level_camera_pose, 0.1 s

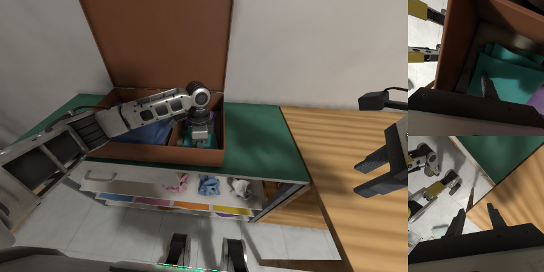R 312 251 116, 0 100 1, 60 -1 80, 50. L -14 409 303, 1 99 -17, -7 17 98, 26. Base. Head 5 48. Camera 451, 0 74 67, 100 0 0
R578563279500600501560499580050 L496602326501599483493517598026 B500500500 E500500

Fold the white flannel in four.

L496599326501599485494515599026
